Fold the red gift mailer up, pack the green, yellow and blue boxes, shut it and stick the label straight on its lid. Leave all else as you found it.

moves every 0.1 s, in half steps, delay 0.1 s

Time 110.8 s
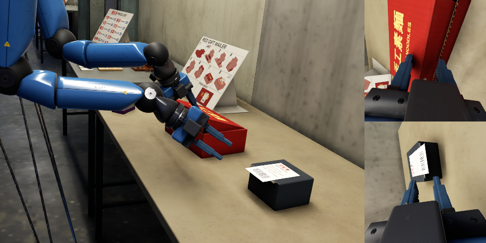C518 R536594482586550488449582474031e408553475 L515596561548584526426554460046e411549570

L489522496485500529500
L491522497486500527500
R500500500 L492524497487500525500
L496522499491500520500
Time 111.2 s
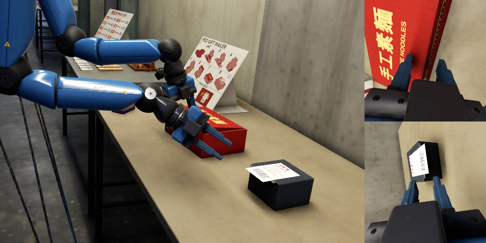C518 R536594482586550488449582474031e408553474 L513601560528595515416531455046e419547570

L498520499493500514500
L498516499495500509500
L500510500498500506500
hold
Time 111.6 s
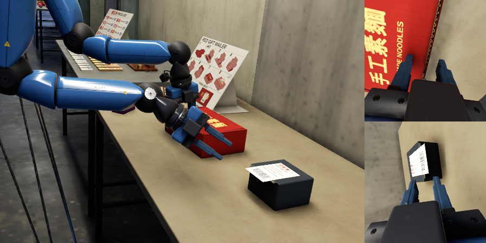C518 R536594482586549488449582474031e408553475 L512605559517598509413519454046e424544570

hold
hold
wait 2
R504502499
hold
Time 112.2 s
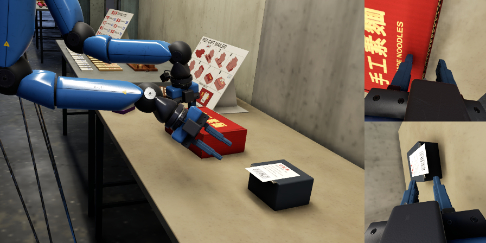C518 R536594482586549488449582474031e408553475 L512605559516598509413518454046e425544570

hold
hold
R510508497507494492500
R520518492516490480500
R524524487521490471500
